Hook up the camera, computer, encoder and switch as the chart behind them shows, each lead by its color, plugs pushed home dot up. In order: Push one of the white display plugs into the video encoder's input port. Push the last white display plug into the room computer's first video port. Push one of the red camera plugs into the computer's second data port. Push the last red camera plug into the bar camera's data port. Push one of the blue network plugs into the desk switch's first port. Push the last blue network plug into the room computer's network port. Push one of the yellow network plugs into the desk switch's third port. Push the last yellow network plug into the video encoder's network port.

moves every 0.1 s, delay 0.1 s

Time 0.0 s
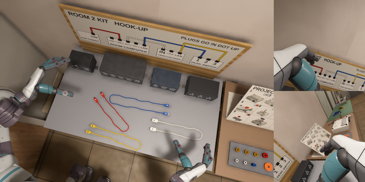C574 R562710249507550586599507488119t521486652i530630654m506630655e562742112 L426676317582551525510530405119t521513652i530370654m506370654e304736306

hold
Li499500500m500502500
Li497500500m500524498
Li494500500m500554482
Li493500499m502567454
Lm503549448
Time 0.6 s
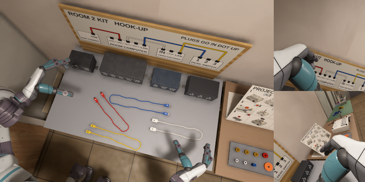C574 R562710249507550586599507488119t521486652i530630654m506630655e562742112 L426676317582551525510530405096t521514652i524372653m506424636e304736306

Lm502522462
hold
Lm500502492
Lm500500494
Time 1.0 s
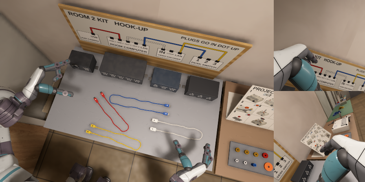C574 R562710249507550586599507488119t521486652i530630654m506630655e562742112 L426676317582551525510530405083t521514652i522375654m508446597e304736306

Ri499500500m500498500
Ri497500500m500476498
Ri494500500m501446482
Ri493500499m502433454
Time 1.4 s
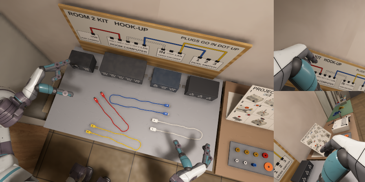C574 R562710249507550586599507488110t521486652i527630653m506604651e562742112 L426676317582551525510530405083t521514652i522375654m508445593e304736306

Rm502451448
Rm502478462
hold
Rm501498492
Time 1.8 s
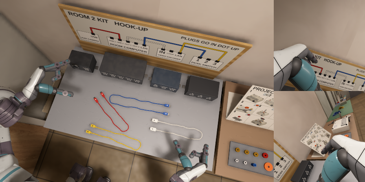C574 R562710249507550586599507488084t521486652i522626654m508555600e562742112 L426676317582551525510530405083t521514652i522375654m508445593e304736306

Rm500500494
R500498500 L500498500
R500495500m500500498e500504505 L500495500e506500501
R500490499e499506509 L500490499e509499502
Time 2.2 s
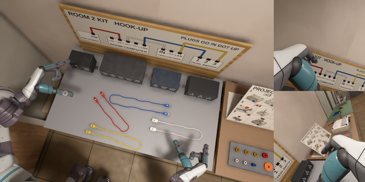C574 R562709248507550586599507488084t521486652i522625654m508555593e562742113 L426675317582551525510530405083t521514652i522375654m508445593e305736306

R500485499e498503510 L500485499e509495501
R500481500e498497510 L499482499e508490500
R500477500e498492510 L499478499e507485500
R499474500e499489510 L499474500e509482501
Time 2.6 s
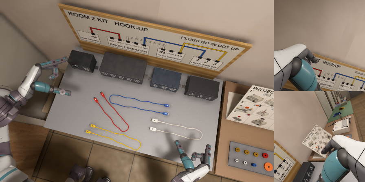C574 R562701248507550586599507488084t521486652i522625654m509554593e561741117 L425667316582551525510530405083t521514652i522375654m508445593e309732306

R499471500501500500500e500487512 L500470500501500500500e511480502
R500474500e500488510 L501474500e509481501
R501478500e499489509 L501478500e506483500
R501480500e498488507 L500480500e504484499
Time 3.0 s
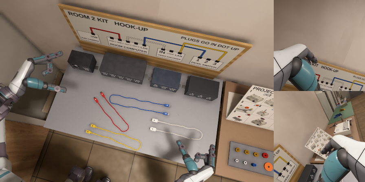C574 R561691248507549587599507488084t521486652i522625654m509554593e561737121 L426657316582551525510531405083t521514652i522375654m508445593e312726307

R500479500e498487507 L499479500e504483499
R499479500e498487506 L499479500e503483498
R500478500e498486506 L500478500e503482498
R500477500e498485507 L500477499e504480498
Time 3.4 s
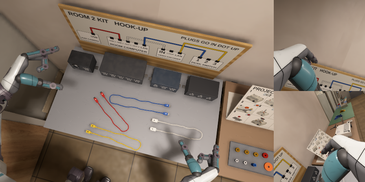C574 R561682248507549587599507488084t521486652i522625654m509554593e560732124 L425648316582551525510531405083t521514652i522375654m508445593e314719306

R500476500e498485508 L500476499e504480498
R500476499500501499500e498484507 L500476499e503480498
R500477499e497485505 L499477500e502480497
R499477500e496485505 L499477500e501481496
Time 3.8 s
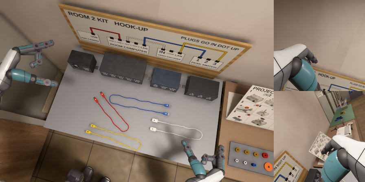C574 R562672248508549587599506487084t521486652i522625654m509554593e559725127 L425638316582551525510531405083t521514652i522375654m508445593e315710306

R500476500e496484505 L500476499e501480496
R500476499500500500500e495484504 L500476499501500499500e500479495
R500477499e495485505 L500477499e500480494
R499477499e494485505 L499478499e501481494
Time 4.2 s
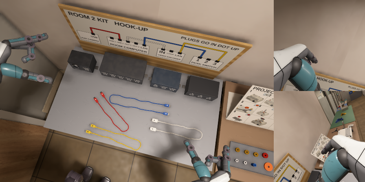C574 R561661248508549587599506488084t521486652i522625654m509554593e557717129 L425626316583550526510532406083t521514652i522375654m508445593e316699303

R499477500501500500500e494485505 L499477499e501479494
R500478500e493486505 L500478500e501480493
R500480500e492486505 L500480500e501481492
R500479500e491486506 L500479500e501482491
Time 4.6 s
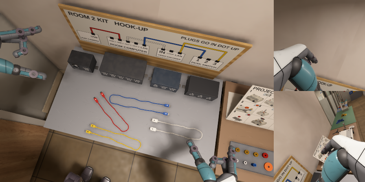C574 R561652248508548587599506488084t521486652i522625654m509554593e555712131 L425618316583550525510532406083t521514652i522375654m508445593e316693301

R500481500e490488505 L500481500e500483490
R500482500e489489507 L500482500e501484489
R500486501499500500500e487492507 L500486501e501487487
R501491501e485494505 L501490502499499501500e499490485
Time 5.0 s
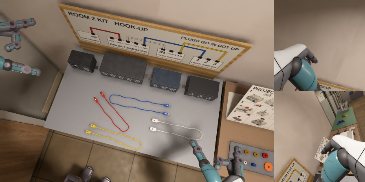C574 R561644248507548587599506488084t521486652i522625654m509554593e551707133 L425610316583550525510532406083t521514652i522375654m508445593e316686297

R501496502499501500500e486499506 L502496503e501495487
R501502502499501501500e490505509 L502502503499500501500e504503493
R501506502e495507508 L502506504
Re500503505
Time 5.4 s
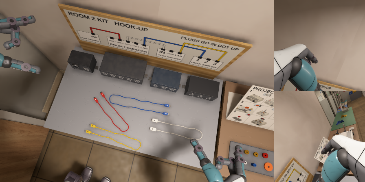C574 R561644248507550586599507488084t521486652i522625654m509554593e545707136 L426610317582552525510530405083t521514652i522375654m508445593e317684292

hold
hold
hold
B500498502
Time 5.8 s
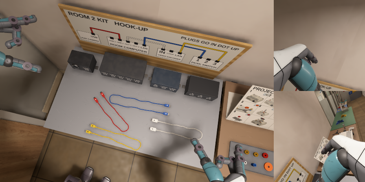C574 R562644249507550587599507487084t521486652i522625654m509554593e545708137 L426610317582551525510530405083t521514652i522375654m508445593e317685292

B500495507
B501490514
B502485521
R502499499500500500500 B502480527
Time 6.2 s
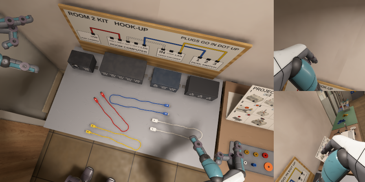C574 R561644252505550587599507490084t521486652i522625654m509554593e547708139 L423610317581551527512530406083t521514652i522375654m508445593e317685290

B502476532
B503473537
B504470542
B504467546
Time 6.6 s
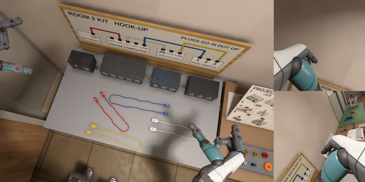C574 R561644264497550587600507500084t521486652i522625654m509554593e557708150 L417609315578551535522531407083t521514652i522375654m508445593e313685279

B505464549
B505463551
B505462553
B505462553
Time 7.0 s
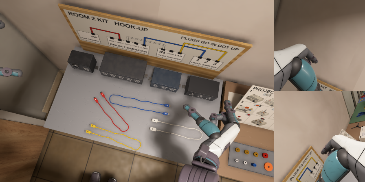C574 R558644283484550585599507514084t521486652i522625654m509554593e570708168 L408609312572551546535531411083t521514652i522375654m508445593e310685262

R499499500 B505462552
B504463551
B504465549
B504467546
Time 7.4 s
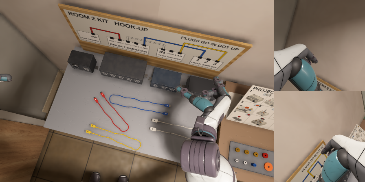C574 R551644301471550582595507529084t521486652i522625654m509554593e581708190 L399610307564551557548531418083t521514652i522375654m508445593e310685242

B504469541
B503473537
B503477532
B502481527
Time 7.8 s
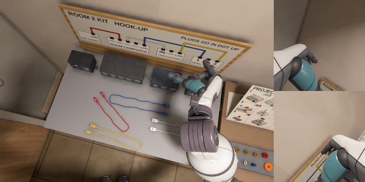C574 R544644315462550578591507541084t521486652i522625654m509554593e587708209 L393609303557551564557531424083t521514652i522375654m508445593e312685227

B502485520
B501490514
B500495507
hold
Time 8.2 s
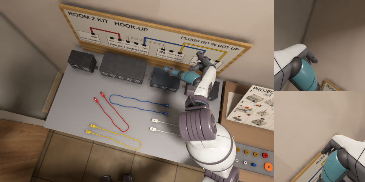C574 R540644321457550576589507546084t521486652i522625654m509554593e589708219 L390609300554551567562531427083t521514652i522375654m508445593e314685219

hold
hold
hold
hold
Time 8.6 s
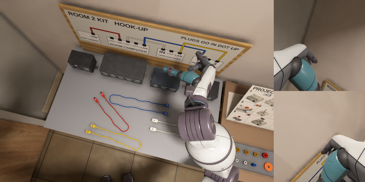C574 R540643321457550576589507546084t521486652i522625654m509554593e589708219 L389609300554551567562531427083t521514652i522375654m508445593e314685218

hold
hold
hold
R500502499i499499500 L499502500i499501500
R500511497499497499500t500503501i499496500 L499511499499499500500t500497501i499504500
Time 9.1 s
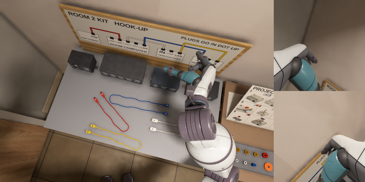C574 R540644321457550576589507546083t521486652i522625654m509554593e589708219 L389609300554551567562531427083t521514652i522375654m508445593e314685218

R500522494499495499500t500507501i500493500 L499523498498497500500t500493501i500507500
R501535490499492498500t500510501i500493499 L498536496496496499500t500490501i500507499
R502544487498489498500t500511501i500493499 L497545495496495499500t500489501i500507499
R502549486498488498500t500510500i500493499 L496550495495495499500t500490500i500507499
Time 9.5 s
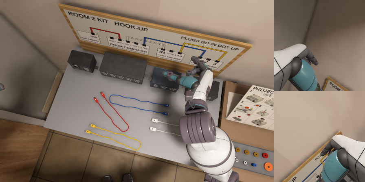C574 R540652318453551572586506551072t522493653i522616655m509554593e591713211 L388619300551553567564528429072t522507653i522384655m508445593e313690214

R501549486498488498500t500511500i500492500 L496551495495494499500t500489500i500508500e494524474
R501551487498488497500t500511500i500490496 L496552495495494499500t500489500i500510496e494522474
R501551487497488497500t500510499i501489491 L496552495494494499500t500491499i501511491e496522474
R501552486497488497500t500510493i502490485 L496552496494495499500t500490493i502510485e498523474
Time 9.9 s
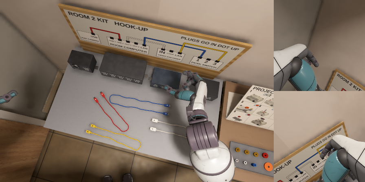C574 R541674312443555561575504566053t522506653i522605654m509554593e592725190 L386640297547556568571522433053t522494653i522395654m508445593e311701203

R501550486498488497500t502511486i503491484 L496550496495494500500t502489486i503509484e499521474
R501553486497488497500t502510483i502491490 L496554495494494499500t502490483i502509489e500522474
R501550487498488498500t502506487i502491496 L496552495495494499500t502494487i502509496e501521474
R501551487498489498500t500506492i500497499 L496552496495494499500t500494492i501509499e501521473
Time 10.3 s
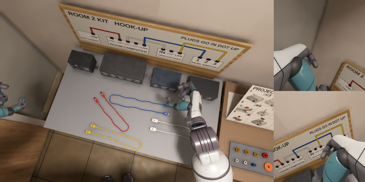C574 R541698305436560547561504579030t524522638i525590636m509554593e592732166 L384666295542561567577515438030t524478638i525410635m508445593e310713189

R501552487498489497500t500508497i500496500 L496552496495494498500t500492497i501505500e502520474
R501551487499488497500t500503501i500497499 L496552496495494498500t500490499i500504500e503519474
R501551486499488497500t501506501i502490497m500500497 L496553496495494498500t500501501i500502499e504519474
R501551486499488497500t500497499i500499500m499500500 L496551496495494498500t501494497i502511496m500500497e505518474
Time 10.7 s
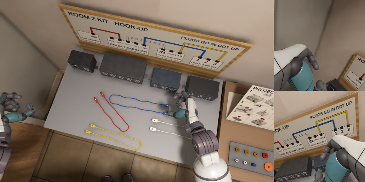C574 R541720299431563535547503588021t524528635i525585635m509554593e592732152 L382688293538565566582509444018t524469634i526417635m508445593e312721177

R501552486499488497500t500501499m500500501e502496478 L495553495495495498500t500500499i500501500m501500500e507517474
R501551487499488497500t500503499e502496482 L495552496495495498500t500496499i500498501m500500501e506516476
R500552486499488497500t500508498i501493498m500500499e503495486 L496550496495494498500i499498501m500500501e507515479
R501550487499488497500t500501499i500501500m500500501e504494489 L497539497496495499500t500498501i500498501m500500501e507511484
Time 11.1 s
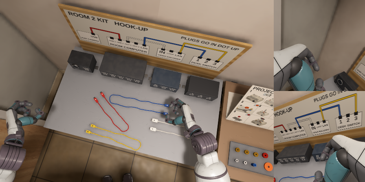C574 R542740293429567524533502594020t524529634i525584635m508554593e593731145 L380708291536568564586503449015t524468633i526420634m509445592e314727169

R501551487499488497500t500502499i500499499m499500500 L497530498497496499500i500499501e505508488
R501551486499488497500t500499501i499504501m500500501 L498517499
R500549486500489497500
R501538490500491497500 L500498500
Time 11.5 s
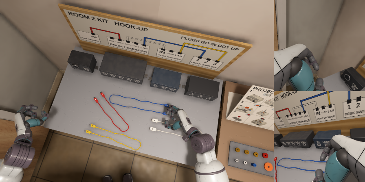C574 R542762287429570511516502599015t524533633i526583634m508554593e594729142 L379722290533570563589499454014t524466634i526418635m509445593e316730163

R501529492499493498500
R500516496 L500500500
R500506498500499499500
hold
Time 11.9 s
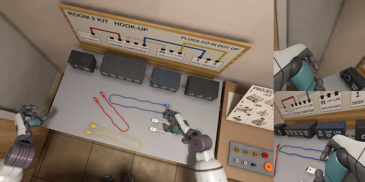C574 R542774283430572504506501600016t524533633i525584635m508554593e593730142 L379721290533570563589499454014t524466634i526418636m509445593e316730163

hold
R495504501500503500500
R490509503500508500500
R484514503500512501500
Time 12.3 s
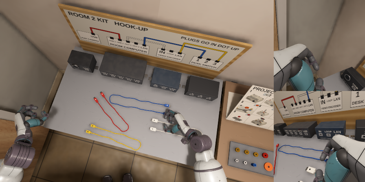C574 R541775283431572505508501600016t524533633i525584635m508554593e593730142 L379721290533570563589499454014t524466634i526418636m509445593e316730163

R481515504501515501500
R481517504501514500500
R484517504501511500500
R489517503501506500500
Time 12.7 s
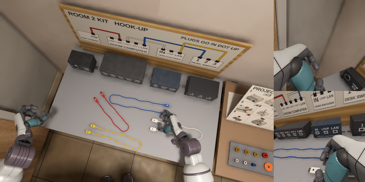C574 R534782285432572517526501596016t524533633i525584635m508554593e582740137 L379721290533570563589499454014t524466634i526418636m509445593e316730163

R494516502
R497513502
R498509501
R499505500
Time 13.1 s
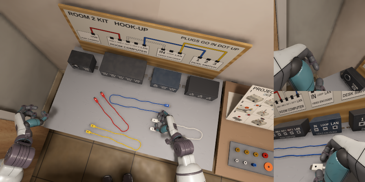C574 R531788287433571522531501595016t525532633i525584635m508554593e575745136 L379721290533570563589499454014t524466634i526418636m509445593e316730163

hold
Rt498503500i500497500
Rt498505500i501495500
hold
